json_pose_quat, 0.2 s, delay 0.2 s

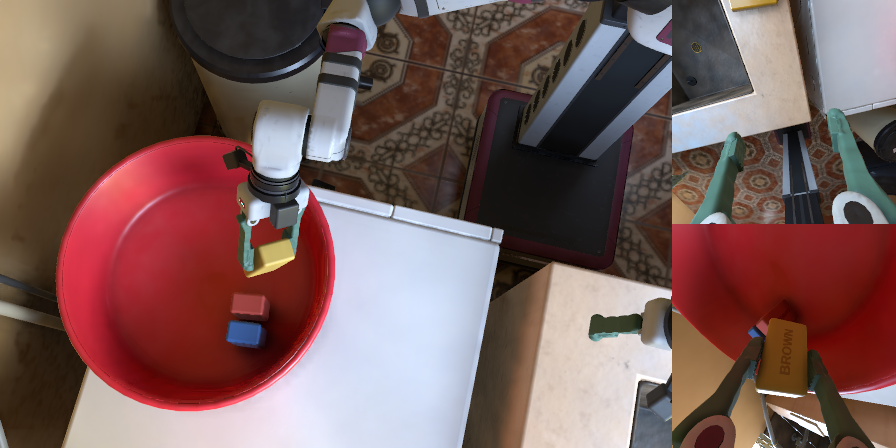R 498 -542 148, 57 0 -82, -53 76 -37, 49. L 523 -64 308, 0 0 -100, 0 -100 0, 100. Camera 675 -393 1147, -23 -6 -97, -24 97 -1
{"right": {"position": [0.498, -0.542, 0.148], "rotation": [0.281, -0.329, 0.895, -0.105], "gripper": 0.049}, "left": {"position": [0.523, -0.064, 0.308], "rotation": [0.000, -1.000, 0.000, 0.000], "gripper": 0.100}}

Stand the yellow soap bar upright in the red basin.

{"right": {"position": [0.511, -0.564, 0.108], "rotation": [0.300, -0.065, 0.952, 0.005], "gripper": 0.038}}
